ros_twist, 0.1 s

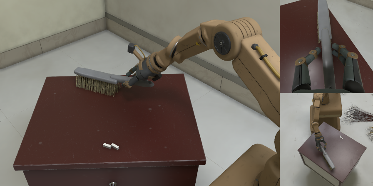R 594 -37 64, 69 22 -69, 39 -91 10, 27, tips 0 -21 122, 10 20 123, -10 21 123. Camera 0 439 609, 59 -52 -62, -67 -75 -1

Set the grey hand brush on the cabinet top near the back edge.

twist: {linear: {x: 0.000, y: 0.000, z: 0.000}, angular: {x: 0.00, y: 0.00, z: 0.00}}
gripper: {position: 0.027}
thumb: {thumb_x: 0.000, thumb_y: 0.000, thumb_z: 0.000}
index: {index_x: 0.000, index_y: 0.000, index_z: 0.000}
middle: {middle_x: 0.000, middle_y: 0.000, middle_z: 0.000}
